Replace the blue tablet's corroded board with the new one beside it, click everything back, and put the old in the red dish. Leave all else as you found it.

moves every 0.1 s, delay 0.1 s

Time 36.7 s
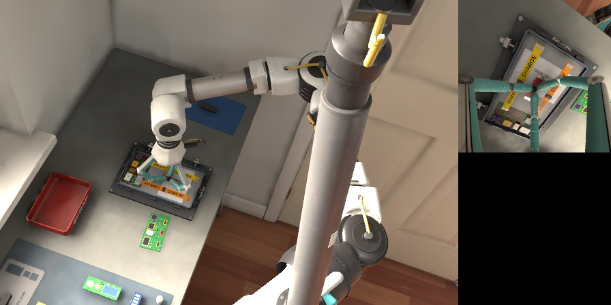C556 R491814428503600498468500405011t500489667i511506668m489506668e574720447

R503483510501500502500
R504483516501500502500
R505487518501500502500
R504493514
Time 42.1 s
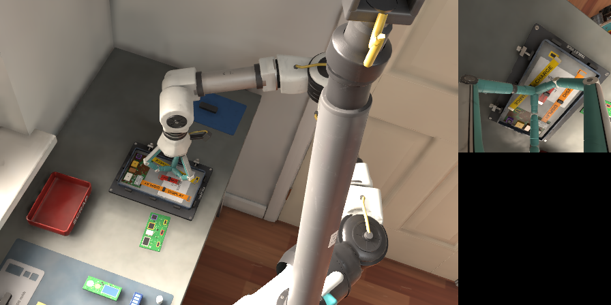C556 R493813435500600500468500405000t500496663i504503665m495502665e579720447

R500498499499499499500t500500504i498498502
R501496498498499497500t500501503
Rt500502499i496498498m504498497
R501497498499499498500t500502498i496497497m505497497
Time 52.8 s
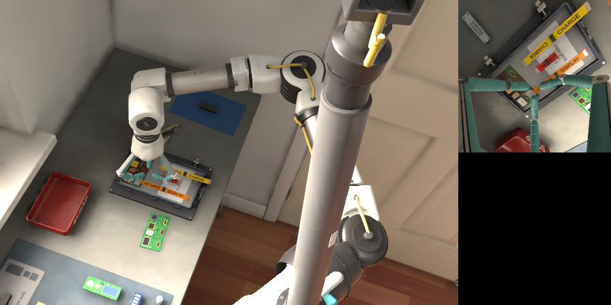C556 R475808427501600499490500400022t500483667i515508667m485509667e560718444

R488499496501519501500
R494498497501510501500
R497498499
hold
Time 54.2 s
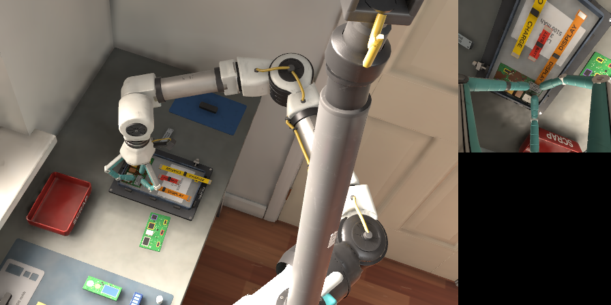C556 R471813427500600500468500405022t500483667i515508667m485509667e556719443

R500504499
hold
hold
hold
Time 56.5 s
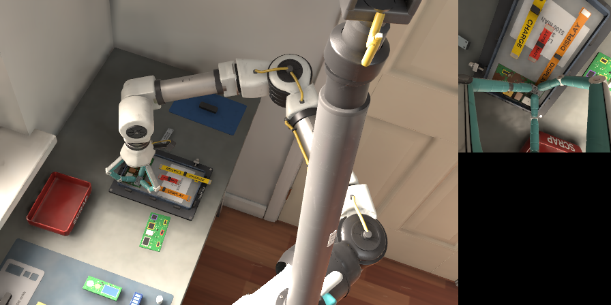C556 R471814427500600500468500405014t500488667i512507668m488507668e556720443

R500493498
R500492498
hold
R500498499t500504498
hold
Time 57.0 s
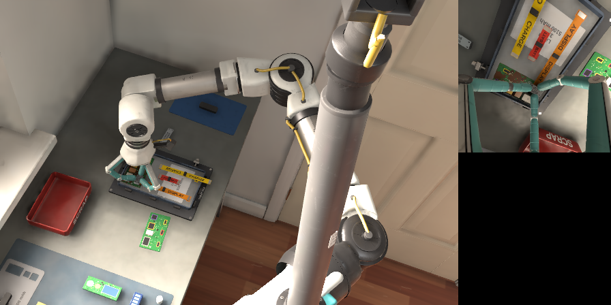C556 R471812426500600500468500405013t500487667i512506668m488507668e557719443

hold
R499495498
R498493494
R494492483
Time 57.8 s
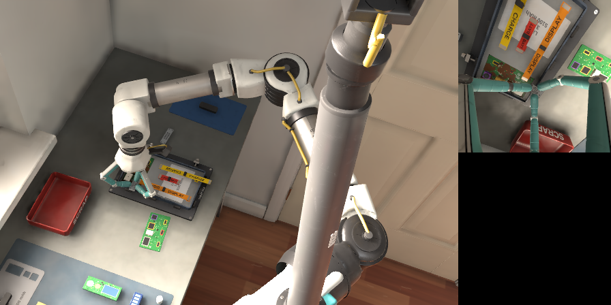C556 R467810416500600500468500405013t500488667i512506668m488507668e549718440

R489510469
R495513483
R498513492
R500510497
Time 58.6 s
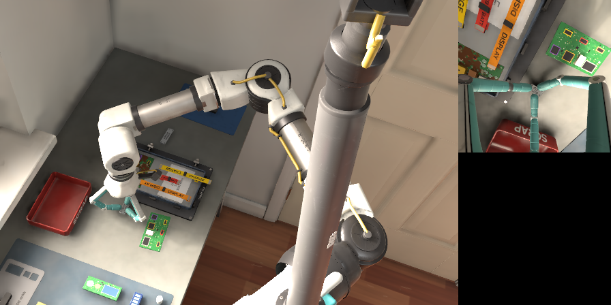C556 R464816406500600500468500405013t500488667i512506667m488507668e544721438

hold
hold
hold
R500499499t500502499i497499499m503499499
Rt500501500i499500500m501500500
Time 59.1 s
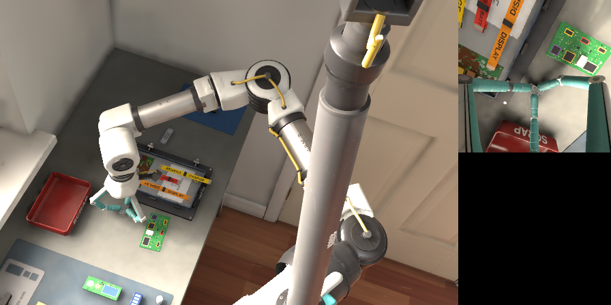C556 R464817406500600500468500405013t500488667i512506668m488507668e544721438

R500500499t500499500i501500500m499500500
Rt500498500i502501500m498501500
Rt500497500i503501500m497501500
Rt500496500i503502500m497502500
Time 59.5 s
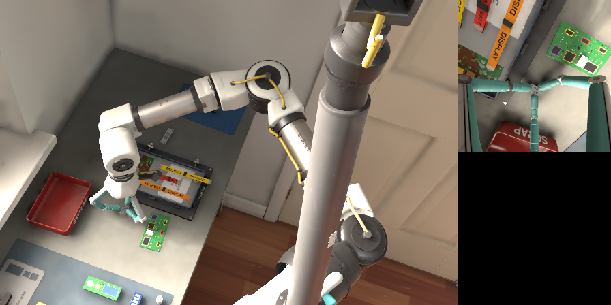C556 R464817406500600500468500405016t500486667i513507668m486507668e544721438

Rt500494500i504503500m496503500
hold
hold
Rt500499501
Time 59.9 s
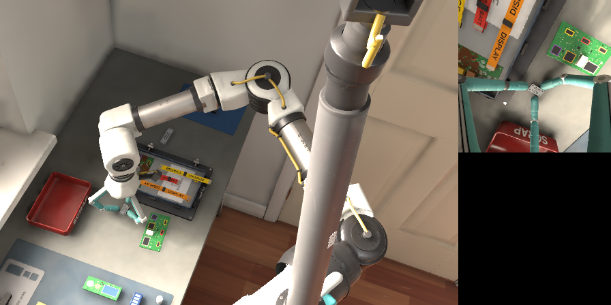C556 R464817406500600500468500405028t500479668i517510668m482510668e544721438

hold
R500500499
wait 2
R500498499
R500494498
R501487499
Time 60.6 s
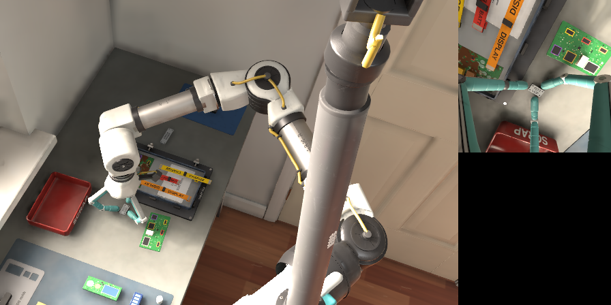C556 R464817406500600500468500405028t500479668i517510668m482510668e544721438

R502479500
R508476504e512487503
R517478508e520487506
R528484514e530490510
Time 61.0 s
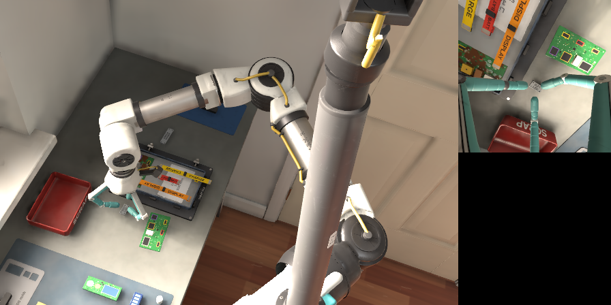C556 R465812407500600500468500405028t500479668i517510668m482510668e546718439

R539491520
R544496524
R544499524
R537499520
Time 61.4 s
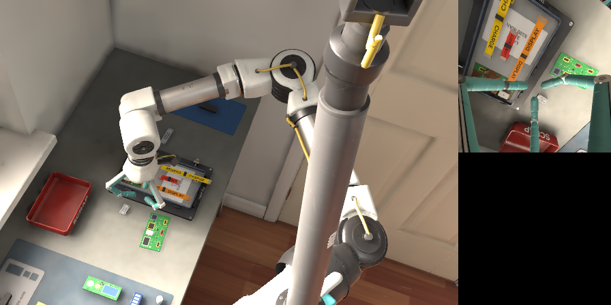C556 R478808415499600500468500405028t500479668i517510668m482510668e563715444

R527499513
R516499507
hold
hold
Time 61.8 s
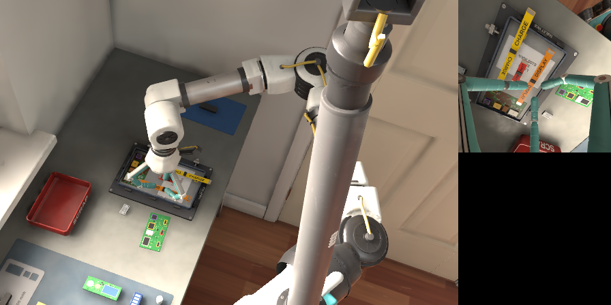C556 R487808419499600500468500405028t500479668i517510668m482510668e570716446

R500499499
R500499499500501500500
hold
hold
hold
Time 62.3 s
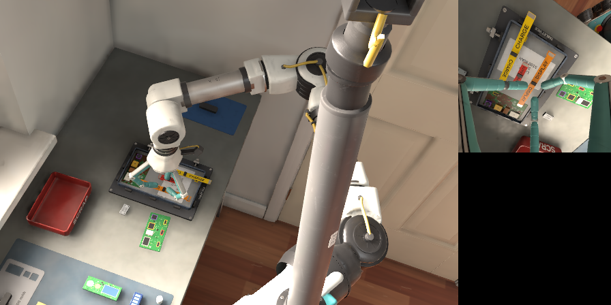C556 R488808420500600500467500405028t500479668i517510668m482510668e571716446

Rt500505500i495497500m505497500
R500501499500499500500
R500505499t500505500
R500508499t500501499i499499499m501499499
R500511499t500505497i495497497m505497497
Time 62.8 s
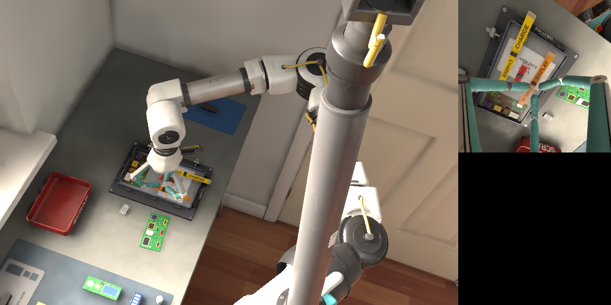C556 R488809420500600500468500405017t500484668i513507668m487508668e571716446

R499511499t500502500i498499500m502499500
R500510499t500504499i496498498m504498498
R500507499t500508496i491495495m509495495
R500505498t500500501i501501501m500500501
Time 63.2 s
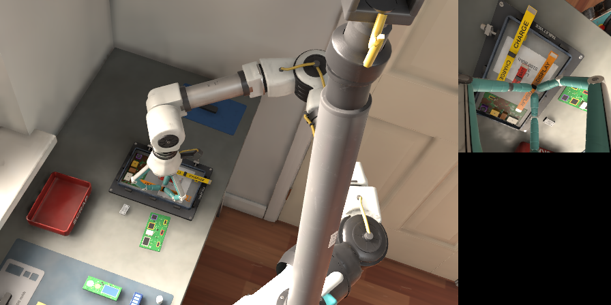C556 R488813420500600500468500405011t500488667i510506667m490506667e570718446

R500503498
hold
Rt500497502i502501501
hold
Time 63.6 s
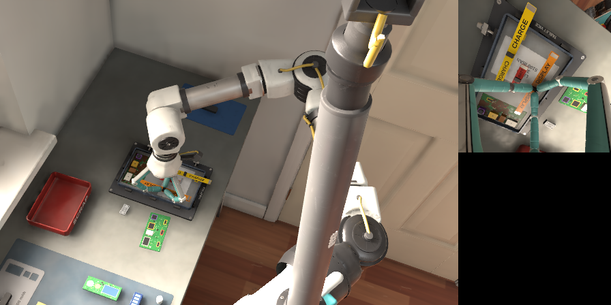C556 R488814420500600500468500405011t500488667i511506667m490506667e570719446

hold
Ri496498500m504498500
hold
Ri496498500m504498500
R500499499i499500500m500500499
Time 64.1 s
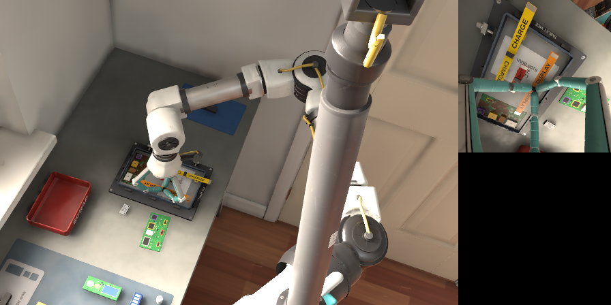C556 R488814420500600500468500405007t500488668i508505668m492504668e570719446

Rt500504498i495497497m505497497
hold
Rt500504498
Rm506497497
Rt500503498i494497496m507497496
Rt500504498i493496496m507496496
Ri492496495m508496495
hold
R500498499t500506497i491495494m510495494
hold
Rt500507496i489494493m511494493
R500497499
Rt500508495i488493492m513493492
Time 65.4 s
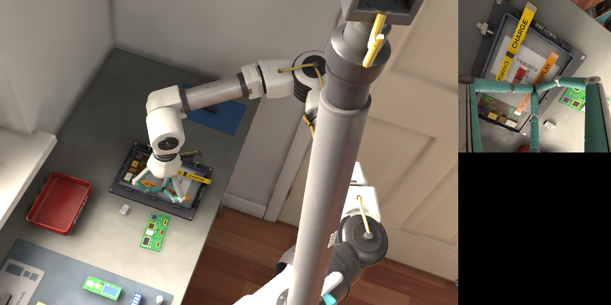C556 R488814420500600500468500405005t500490666i508505667m492504667e570719446

R500496499i487492492
Rt500509495i486492491m514492491
R500496499t500510494
Rt500508495i488493492m513493492
R500498499m512493492
hold
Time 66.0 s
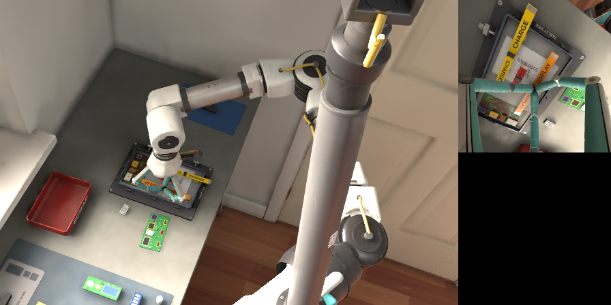C556 R488813420500600500468500405005t500490666i508504667m492504667e570719446

hold
R500498498
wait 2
R501497498500500498500t500507496i489494493m511494493
R502496498499500496500t500506497i490494494m511494494
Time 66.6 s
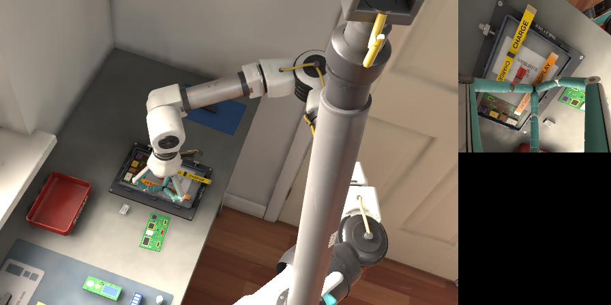C556 R488813420500600500468500405005t500490666i508504667m492504667e570718446

R506495497499500496500i490495494m510494494
R510496495499500497500t500505497i491495494m510495494e503497500
R514497494m509495494e510497501
R516499493i491495495m509495495e512497501
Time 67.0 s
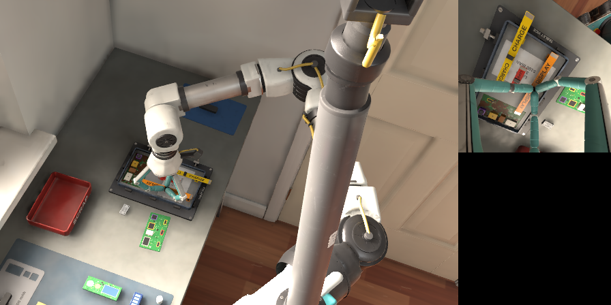C556 R490812419504600499468500405005t500490666i508504667m492504667e570718446

R515500493i491496495e511500501
R513501494i492496495
R509502496t500504499i493497497m507497497
R505503497t500505499i492496496m508497496
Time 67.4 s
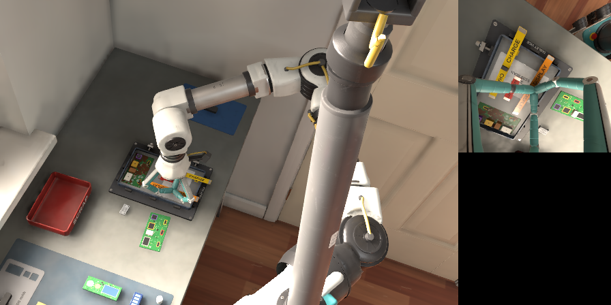C556 R495812417504600499468500405000t500493664i505502666m495501665e573717446

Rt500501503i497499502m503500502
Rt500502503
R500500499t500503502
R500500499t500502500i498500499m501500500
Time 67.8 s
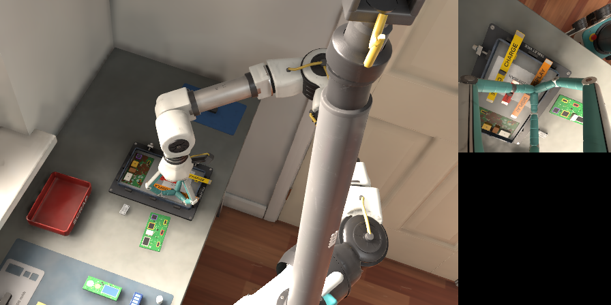C556 R496813417504600498468500405000t500493667i505502668m495502668e574717446

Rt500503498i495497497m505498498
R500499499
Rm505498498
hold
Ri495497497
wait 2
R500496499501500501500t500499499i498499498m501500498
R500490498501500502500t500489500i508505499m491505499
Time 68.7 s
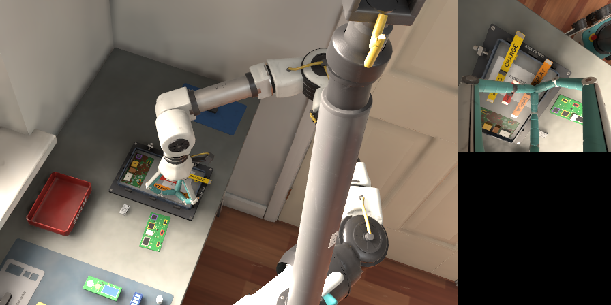C556 R496813417504600498468500405000t500494668i505502669m495502668e575717446

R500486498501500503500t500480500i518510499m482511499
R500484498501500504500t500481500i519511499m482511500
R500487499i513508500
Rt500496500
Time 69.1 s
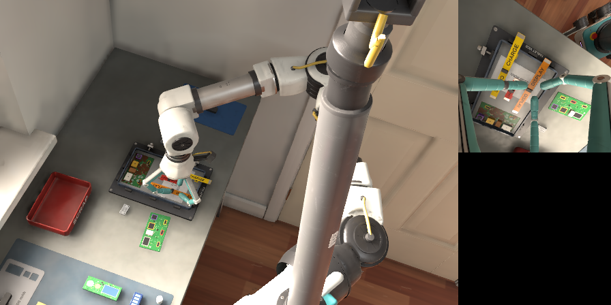C556 R496809417501600499468500405033t500476668i520511668m480511667e577715446

hold
hold
R499498499500496500500t500501500i499499500m501499500
R499497499500491500500t500507500i494496500m506497500
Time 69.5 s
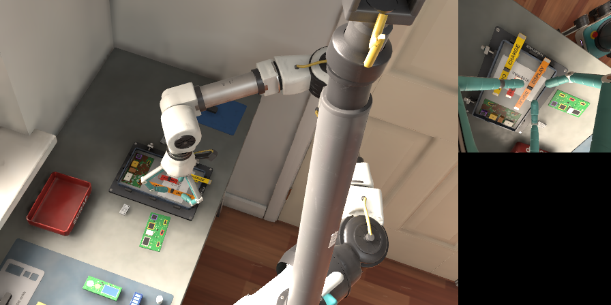C556 R496808417500600500468500405043t500472667i525514668m476514667e578715446

R499497499499481500500t500512500i490494500m510494500
R499498500498473500500t500512500i490494500m510494500
R499499501497465501500t500501499i498499499m501499499
R498499501497462501500t500505497i494497497m506497497e505507502
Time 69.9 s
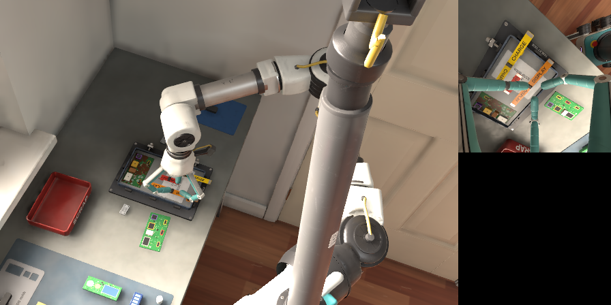C556 R496807417500600498492498400020t500484667i515508667m486508667e579717447

R498498501498460502500t500504500i496498500m504498500
R498499501498459502500t500505499i495497499m505497499
R498499501497459502500t500507497i492495496m508495496
R498499501497459502500t500500501i499500500m501500500
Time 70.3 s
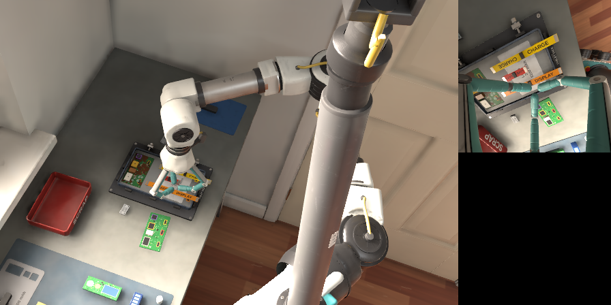C556 R495807418500600494539495408011t500488666i510506666m490506666e579719447

R497498501497459503500t500503499i496498499m504498499
R498499500497460504500t500497503i504502504m496502504
R498499501497461504500e503507501
R498499501498464504500
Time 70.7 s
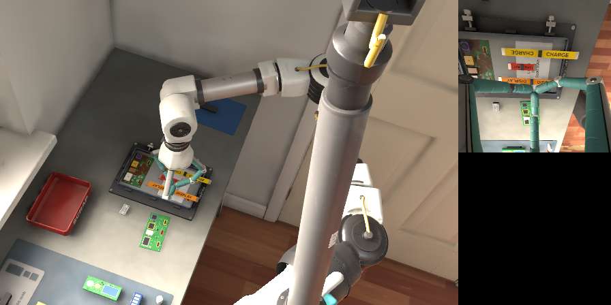C556 R494807418500599490578494438007t500489666i508505666m492505666e580722448

R498499500498472503500
R499499499499481502500
R499499499499490501500
hold
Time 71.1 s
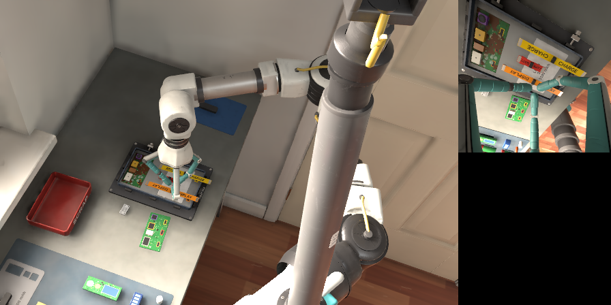C556 R494807418500599488593495464011t500488667i510506668m490506667e580723448

hold
hold
R500503499
R500508499500500501500
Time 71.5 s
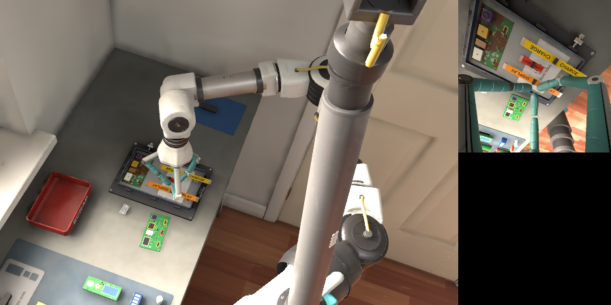C556 R494807418500599487595495468011t500488667i510506668m490506667e580723448

R500512499
R500513498
R500511498
R500508499
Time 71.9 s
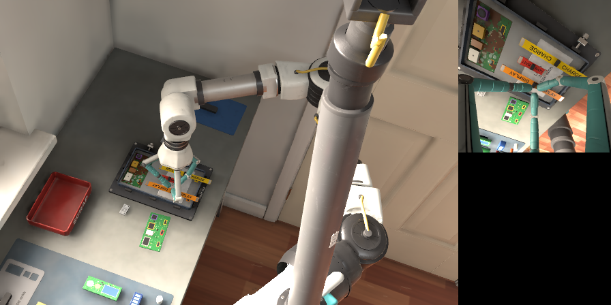C556 R494811418500599487595496468011t500488667i510506668m490506667e580726448

R500505499
R500503499
hold
hold
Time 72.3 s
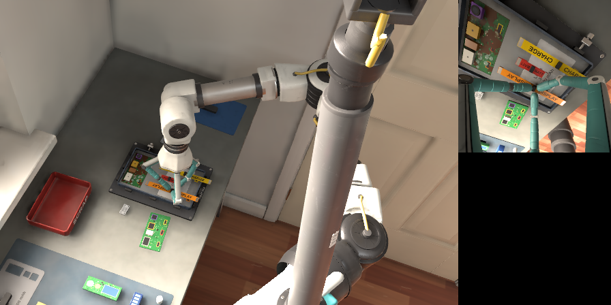C556 R494813418500599487595496468011t500488667i510506668m490506667e580727448

hold
Rt500502500i497499500m502499500
Rt500505500i496498500m504498500
Ri496498500m504498500
Rt500505500i496497500m501500500
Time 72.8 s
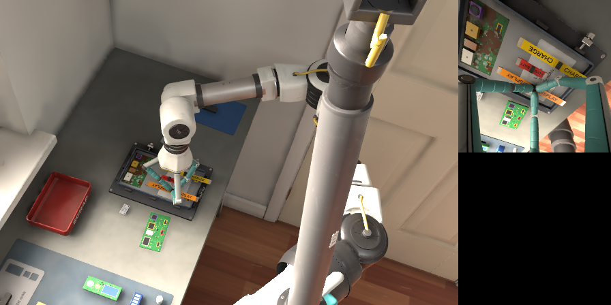C556 R494813418499599487595496468006t500491667i508505668m491505668e580727448

Rt500503498i495497497m505497497
Rt500506495i490494493m510494493
Rt500510492i485491489m515491489
Rt500507495i490494493m510494493
R500497499m510495494
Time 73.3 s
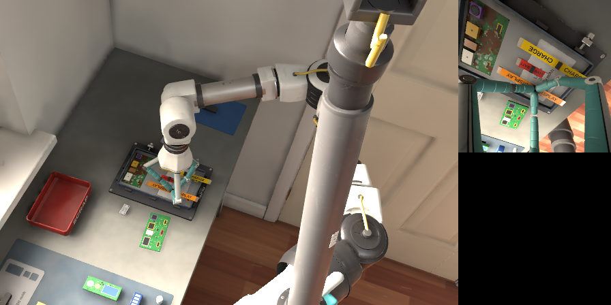C556 R494813418500599487595496468005t500492666i508504668m491505667e580727448

R500495499
R500492499t500507496
R500491498
R500490498
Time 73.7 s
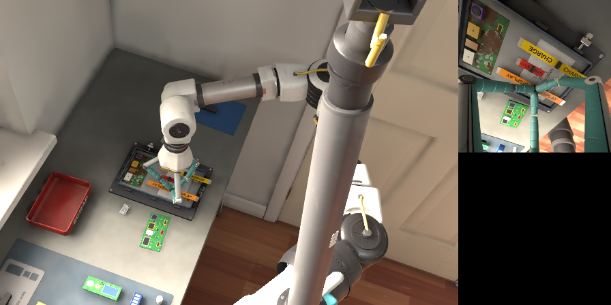C556 R494812418500599487595496468005t500492666i508504668m491505668e580726448

hold
hold
hold
hold
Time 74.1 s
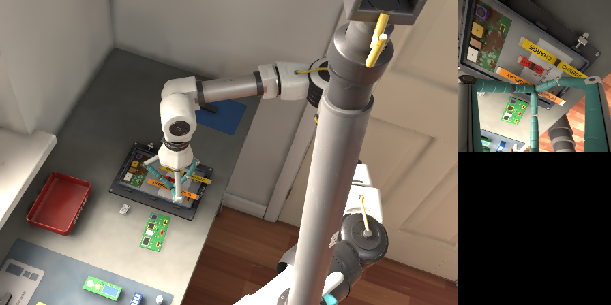C556 R494810418500599487595496468005t500492666i508504668m491505668e580725448

R500501499500500498500
R501504499500499496500t500506497i491495494
R502505497500499496500t500505497m509495495
R503503496500499497500
R505501496500499499500m509496495
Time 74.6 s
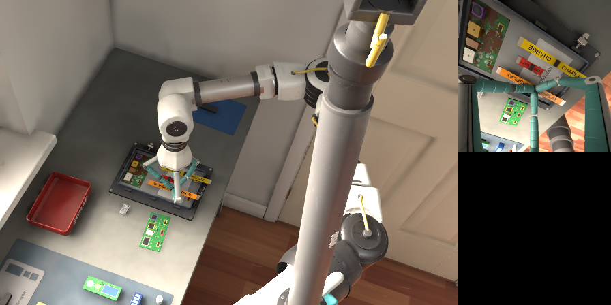C556 R494811418503599487595493469005t500492666i508504668m491504668e578726448

R505500496
R505501496500499500500
R504501496
R503502497500499500500
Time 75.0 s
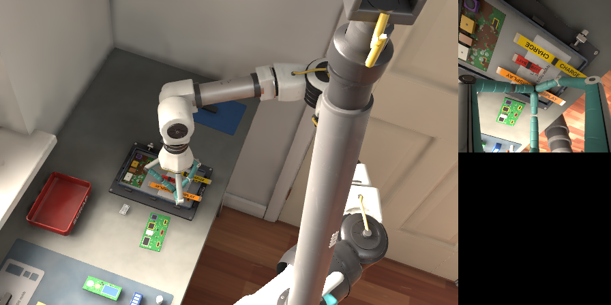C556 R496812417504599487595492470005t500492666i508504668m491504668e579726448

R502503498
hold
hold
hold
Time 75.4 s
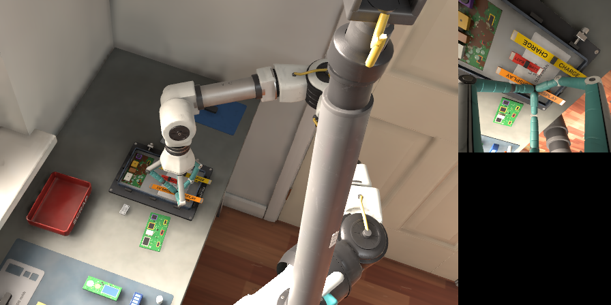C556 R497813417504599487595492470005t500492666i508504668m491504668e579727448

hold
Rt500502499i496498498m504498498
Rt500500501i499500500m501500500
Rt500499500i501500500m499500500
Rt500498500i502501500m498501500
Rt500497500i503501500m497502500
Rt500496500i503502500m497502500
Rt500492501i507504500m494504500
